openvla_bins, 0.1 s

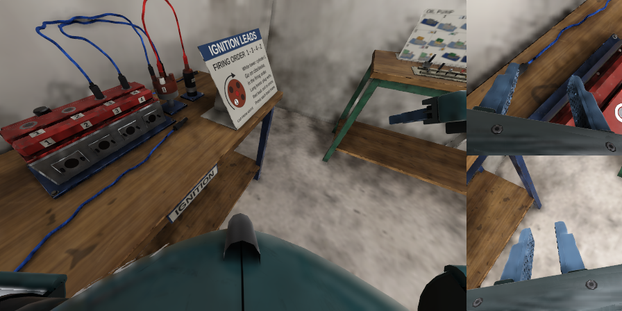R 405 -88 371, -9 -2 100, 99 -10 9, 25. L -630 -191 372, -5 0 100, 100 -4 5, 55. Base. Head 2 47. Camera 383, 0 -69 -73

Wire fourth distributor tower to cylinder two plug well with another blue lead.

128 128 128 128 128 128 58 123 139 142 128 127 127 128 128 128 128 128 128
